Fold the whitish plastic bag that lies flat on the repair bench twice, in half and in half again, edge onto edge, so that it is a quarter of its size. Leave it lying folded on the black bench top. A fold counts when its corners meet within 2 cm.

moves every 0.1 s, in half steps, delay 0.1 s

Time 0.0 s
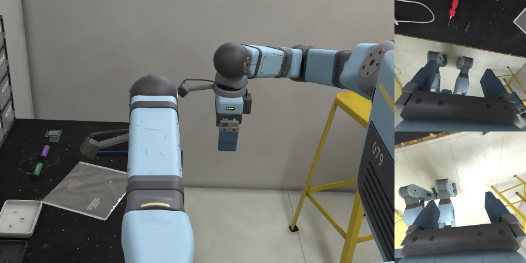C531 R524667521500600500500500600094e578654598 L488651443500600500500500600094e499617344

hold
R491502499e494496500
R480504498500502500500e486488502
R458508498500506500500e470484495
R429512497500510500500e453484491
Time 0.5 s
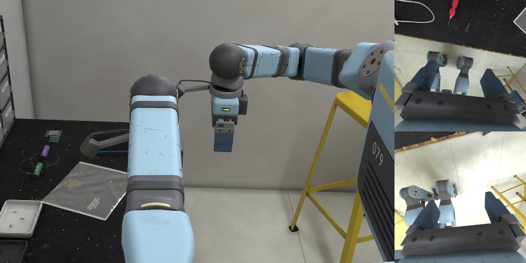C531 R520668521500600500501500600094e576653599 L488651443500600500500500600094e499617344

R410516496500512500500e440486486
R399520496500512500500e433484480
R394520494498514501500e432496472
R392518495499514503500e432514461
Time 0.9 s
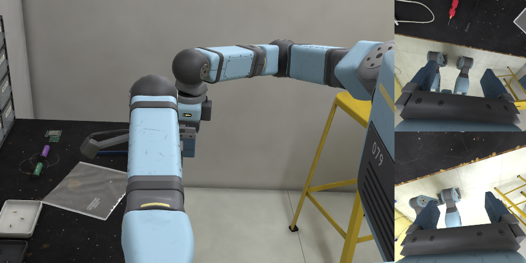C531 R500672520501600500510500599094e564650595 L488651443500600500500500600094e499617344

R392520495501514502500e434524456
R392522495500514500500e433518454
R391522493500514500500e436498459
R391520493499514503500e437494457
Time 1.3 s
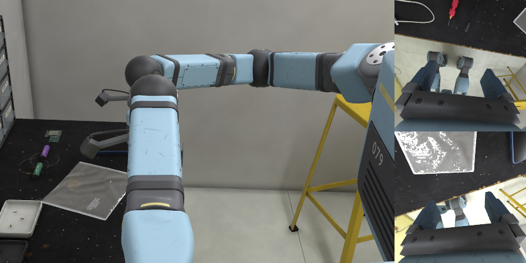C531 R476676519501600500521500598094e549653586 L488651443500600500500500600094e499617344

R398518494499512503500
R405518496501512502500
R425514496501510502500
R454510497
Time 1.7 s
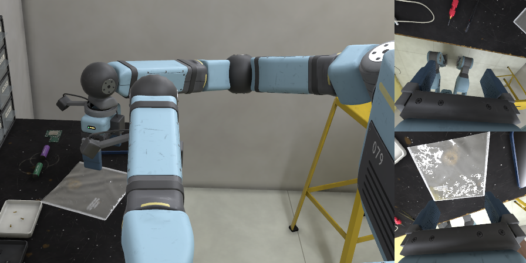C531 R454680518501600500530500595094e535653576 L488651443500600500500500600094e499616344

R476504499501502502500
hold
hold
hold
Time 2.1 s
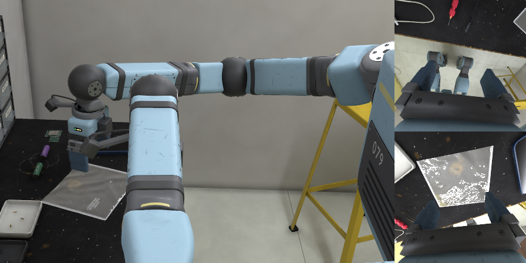C531 R449681517500600500532500595094e531653572 L488651443500600500500500600094e499616344

hold
R500510500
R499524498
R497542497
R495558498
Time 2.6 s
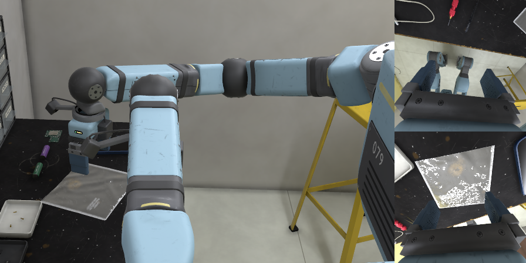C531 R449684517500600500532500595094e532654571 L488651443500600500500500600094e499616344

R496566500
R497564499500502500500
R497548499
R499532498
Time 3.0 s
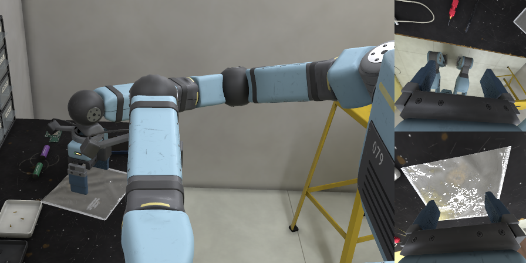C531 R448697517500600500532500595094e533660570 L488651443500600500500500600094e499616344

R500522500e503502501
R500516500
R500510500
hold
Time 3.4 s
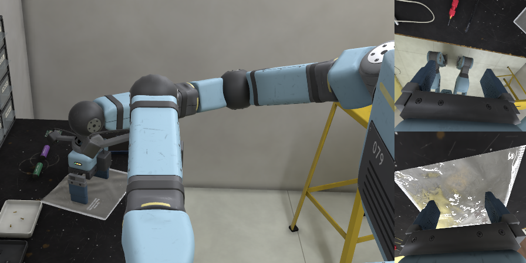C531 R448702517500600500532500595094e533661569 L488651443500600500500500600094e499616344

hold
R500508500500500500490
R500506500500500500490
R500506500500500500490
R500504500500500500490
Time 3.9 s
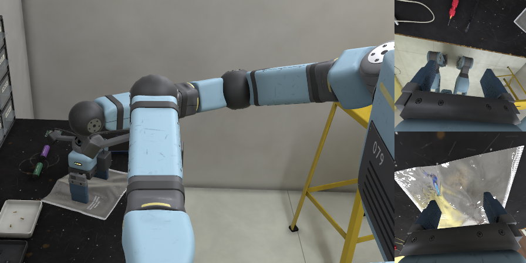C531 R448702517500600500532500595084e533661569 L488651442500600500500500600094e499616344

R500506500500500500490
R500506500500500500490
R501506502499500498490
R501504502499500498490
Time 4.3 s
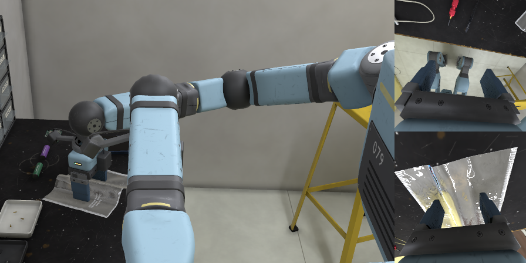C531 R448702517500600500532500595069e533661569 L488651442500600500500500600094e499616344

R500500500500500500490
R502494499500500500490
R500492500500500500490
R500494500500500500490
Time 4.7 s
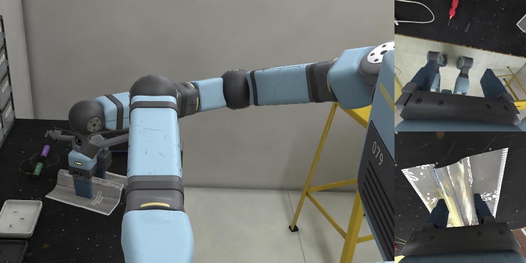C531 R448701517500600500532500595048e533661569 L488651443500600500500500600094e499616344

R500498500500500500490
R500498500500500500490
R500500500500500500490
R500500500500500500490
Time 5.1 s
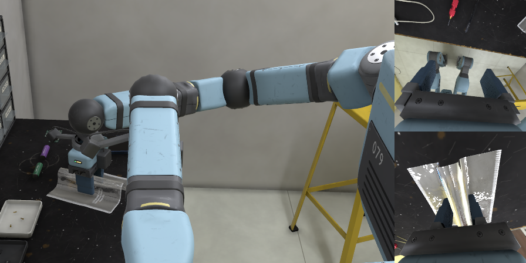C531 R448701517500600500532500595028e533660569 L488651443500600500500500600094e499616344

hold
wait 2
R500498500
R500488500498500501500
R500476500496500502490
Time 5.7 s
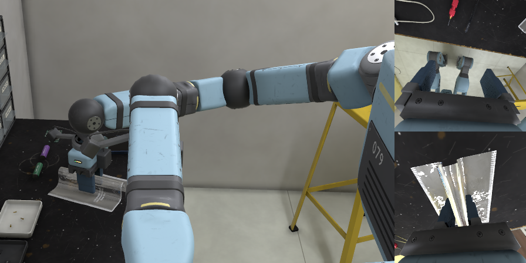C531 R448700517500600500532500595024e533660569 L488651443500600500500500600094e499616344

R500460500489500505500
R500450500481500506490
R500454500473500509493
R499466498468500511493
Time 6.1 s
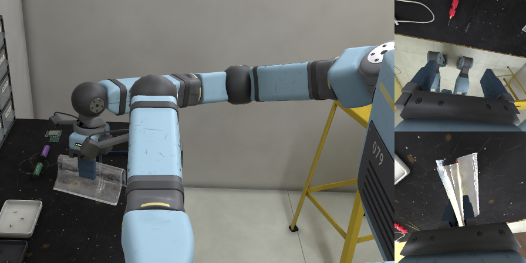C531 R448691517496599489532512594006e535659572 L488651443500600500500500600094e499616344

R499478498464500513495
R498488496464500513500
R498496494464500513500
R498500494464500513500e532518515
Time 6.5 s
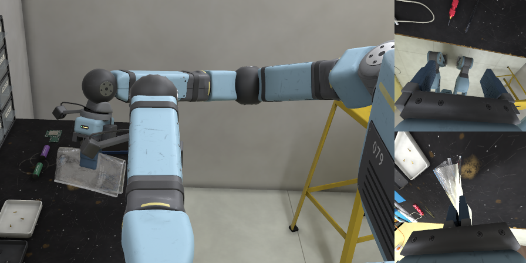C531 R448687516487592463530539587002e541661577 L488651443500600500500500600094e499616344

R498502496464500513500
R498504496464500513500
R498506494461500512500
R498506496465500510500
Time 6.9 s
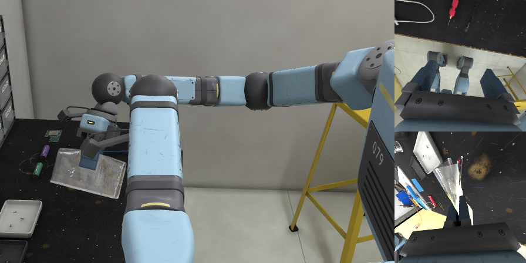C531 R448687515479576439525564572002e549666579 L488651443500600500500500600094e499616344

R499504498480500508500
hold
hold
hold
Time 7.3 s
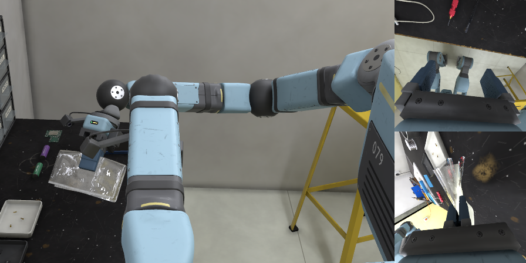C531 R448688514476567430521574563002e553671579 L488651443500600500500500600094e499616344

R503506507
R506512515
R506518519
R507522521502500499500
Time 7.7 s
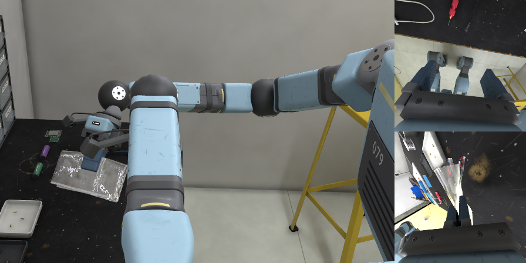C531 R448690517476567430521574563002e554671579 L488651443500600500500500600094e499616344

R508528520504500498500
R507530517506500498500
R503526514506500498500
R502518510506500498514
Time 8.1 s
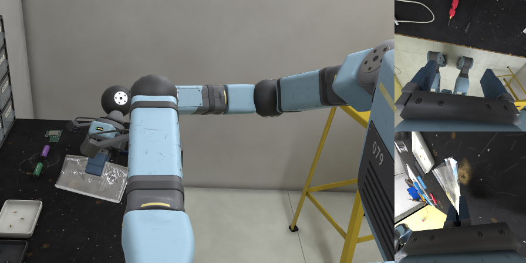C531 R450696521477569432522572566002e556672580 L488651443500600500500500600094e499616344

R503504507511500495500
R502492506513500495540
R501492502510500498500
R500498500
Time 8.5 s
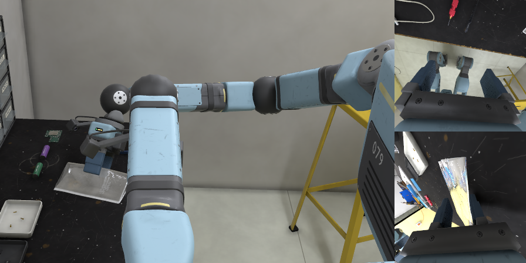C531 R450696522479575437524566571042e556670581 L488651443500600500500500600094e499616344

hold
R500498500502500499514
R502490504511500495500
R503484507520500492518
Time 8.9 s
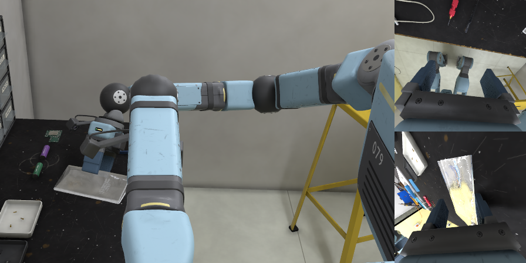C531 R450696522479577439525564573056e555669581 L488651443500600500500500600094e499616344

R503482507527500491500
R502480506529498490520
R502484504524486496500
R501492497516472502500
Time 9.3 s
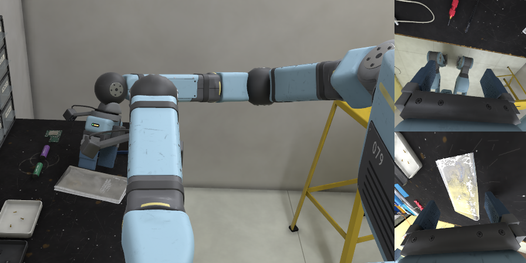C531 R451691524485588455527547584094e551664582 L488651443500600500500500600094e499616344

R500496496510466504500
R500498496510466504500
R499496498511466506500
R499494498511466506500
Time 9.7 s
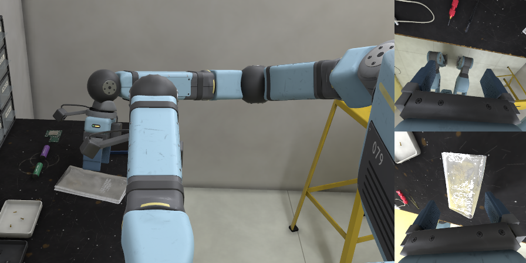C531 R451691523493592461502539592094e546662580 L488651443500600500500500600094e499616344

R500494496510466504500
R500496496510466504500
R499498498510466504500e483486496
R499496498510466504500
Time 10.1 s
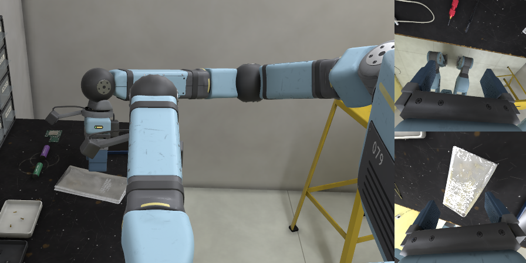C531 R451690522498595468476531592094e543660578 L488651443500600500500500600094e499616344

R499494498510466504500
R498494496511466506500
R498496496511466506500
R498496496509466505500
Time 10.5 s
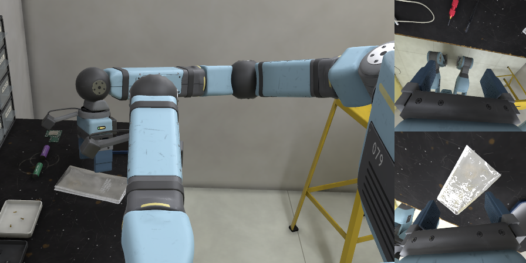C531 R451688522502597476451522584094e539657577 L488651443500600500500500600094e499617344

R499496498510468504500
R499494498511468506500
R498494496510466504500
R498496496510466504500
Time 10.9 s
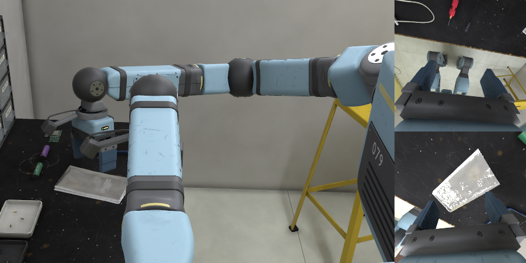C531 R450687521503599485430513570094e537655576 L488651443500600500500500600094e499617344

R497496499511466506500
R499496498511466506500
R498496496510466504500
R497494497510468504500
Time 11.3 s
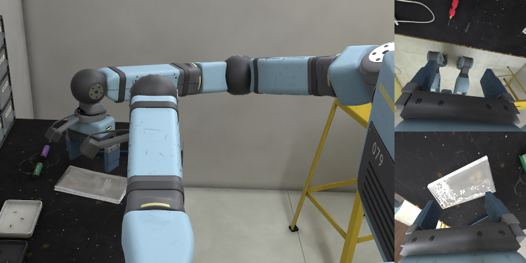C531 R450687521502600494413505550094e534654575 L488651443500600500500500600094e499617344

R497494499509474505500
R499496498506480504500
R499498498503488501500
hold
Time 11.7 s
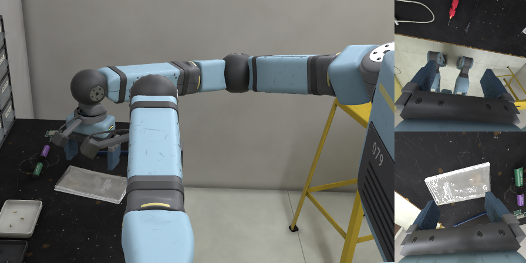C531 R450685520500600500406500533094e533652574 L488651443500600500500500600094e499617344

hold
hold
R502512506
R505526511500498500500
R508546518500496500500e515506511
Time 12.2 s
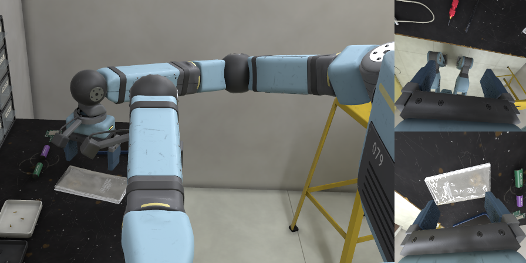C531 R450686521500600500405500532094e533652574 L488651443500600500500500600094e499617344

R507562523500496500500
R506556519
R504544509
R502530504
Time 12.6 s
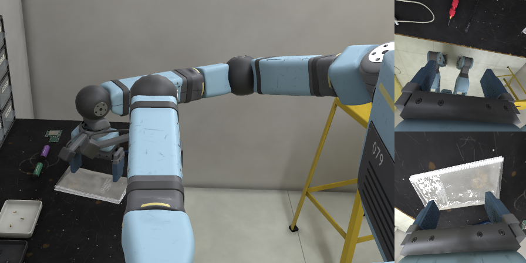C531 R451698525500600500405500530094e537655576 L488651443500600500500500600094e499617344

R501518502
R500510500
hold
R500504500500498500500
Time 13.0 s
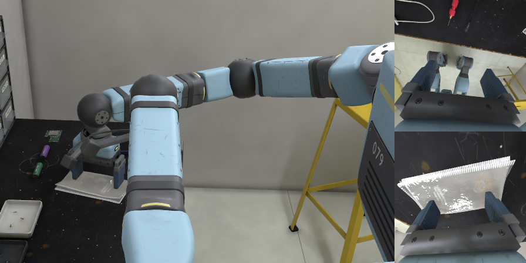C531 R451702525500600500405500530094e538656576 L488651443500600500500500600094e499617344

hold
hold
R502506499500500500490
R500506500500500500490
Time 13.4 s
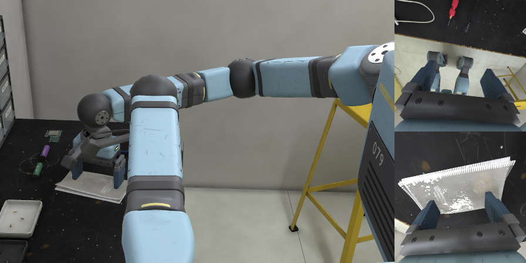C531 R451702525500600500404500529094e538656576 L488651443500600500500500600094e499617344

R500506500500500500490
R500506500500500500490
R500506500500500500490
R500506500500502500490
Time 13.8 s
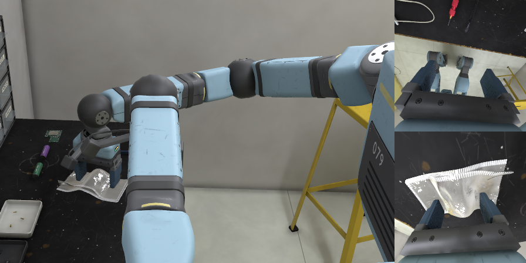C531 R451702525500600500404500529074e538656576 L488651442500600500500500600094e499617344

R500506500500502500490
R500504500499500498490
R500500500499500498490
R500496500500500500490
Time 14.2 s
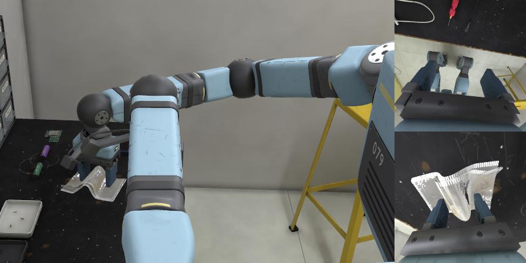C531 R451702525500600500404500530055e537656576 L488651443500600500500500600094e499617344

R502494499498500501490
R500494500498500501491
R500496500
R500498500500500500490
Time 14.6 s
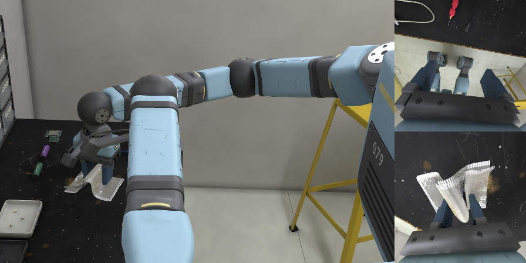C531 R451701525500600500404500530036e538656576 L488651443500600500500500600094e499617344

hold
R500500500500500500497
hold
R500498500
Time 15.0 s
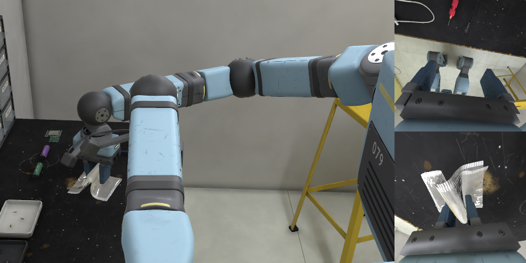C531 R452701525500600499404500530023e538656576 L488651443500600500500500600094e499617344

R500488500501500502500
R500476500502500504490
R500468500505500511490
R500466500507500521493
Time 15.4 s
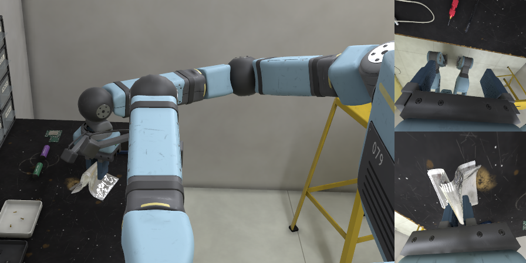C531 R452697525497600501405497530013e538655577 L488651443500600500500500600094e499617344

R498468501509500527493
R498472501510500530500
R496480502510500535500
R496488502511500537500
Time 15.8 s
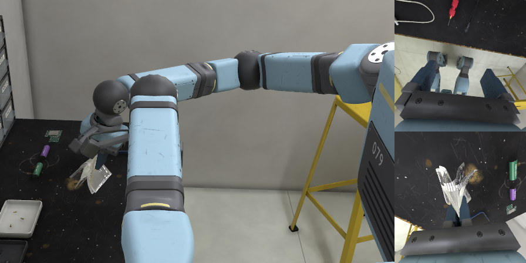C531 R451690525476597508408475529004e542653581 L488651443500600500500500600094e499617344

R496496502511500537500
R496500502511500537500
R496502502511500537500
R497502499511500537500
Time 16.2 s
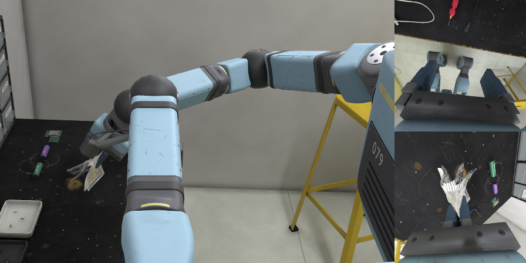C531 R450689526450585515419447525003e547653585 L488651443500600500500500600094e499617344

R496500502513500536500
R496500502513500536500e519506509
R496504502511500537500
R496504502511500537500
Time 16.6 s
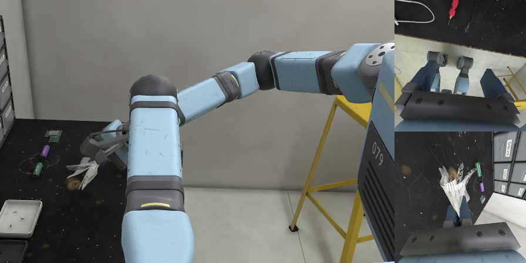C531 R450690526428566522437425519003e552655587 L488651443500600500500500600094e499617344

R496506502511500537500
R496504502510500535500
R498502501507500521500
hold
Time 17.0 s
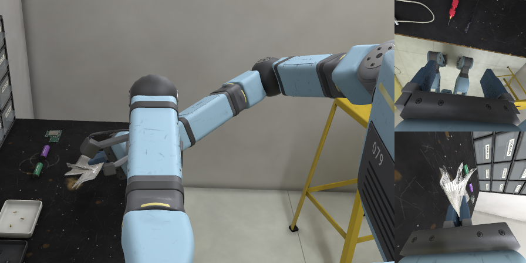C531 R449691526414544526458410513003e556659587 L488651443500600500500500600094e499617344

hold
hold
R507504497
R515508494
R519514494498500496500
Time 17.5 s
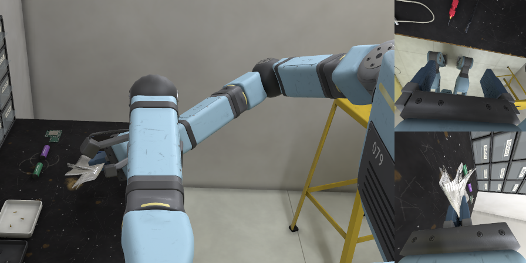C531 R449691526413542527460409513003e556660587 L488651443500600500500500600094e499617344

R522518495497500488500
R519520494493500479500
R517520495491500473500
R514518497492500469500
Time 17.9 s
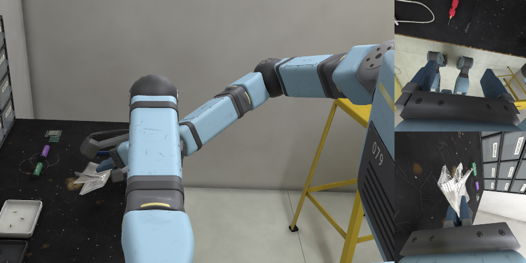C531 R454695525418551525452414515003e557660588 L488651443500600500500500600094e499617344

R509512496491500467512
R506500498490500471500
R504490498493500479533
hold
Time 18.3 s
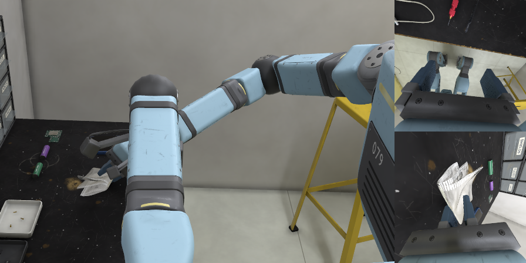C531 R456697524431570521433428521015e555658588 L488651443500600500500500600094e499617344

R500496500
hold
R501500502499500498514
R504492498495500489500e492486501
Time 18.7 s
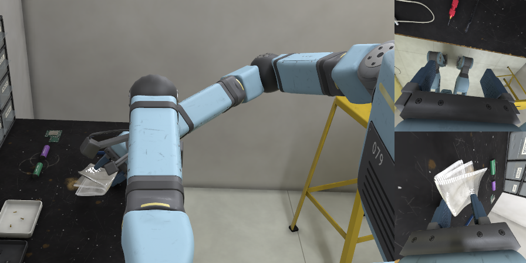C531 R456696524435573520430432521042e554657588 L488651443500600500500500600094e499617344

R507484497493500479518
R508480499492500471500
R507480497491500467497
R504480490489500468500
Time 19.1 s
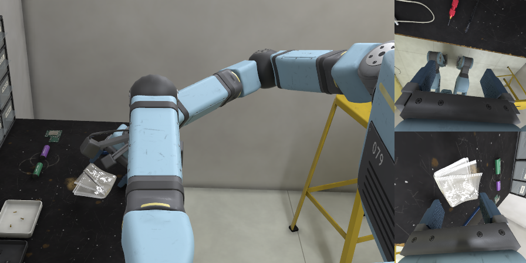C531 R458694523443581518423441524074e552654588 L488651443500600500500500600094e499617344

R502484484488500466500
R501486482490500465500
R499484483490500465500
R499484483490500465500
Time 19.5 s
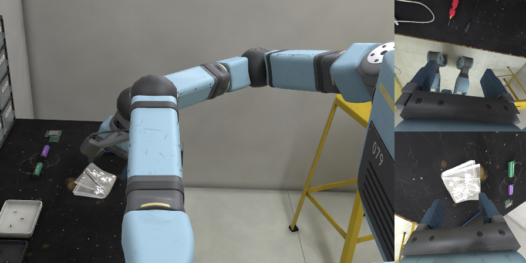C531 R459689521469595509410468528071e546652584 L488651443500600500500500600094e499617344

R499484483490500465500
R500486485490500470500
R499488487493500477500
R500492494497500488500
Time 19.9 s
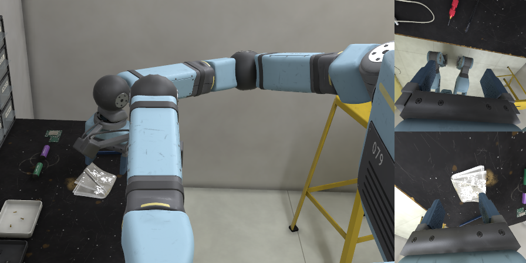C531 R458686517495600501405494529071e538652579 L488651443500600500500500600094e499617344

hold
hold
hold
hold
R494510502500496500500
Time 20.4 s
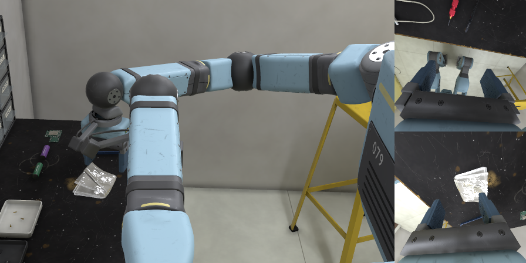C531 R458685516500600500404500529071e536652577 L488651443500600500500500600094e499617344

R487522505500492500500
R480534508500486500500
R475542508500484500500
R479548507499488503500
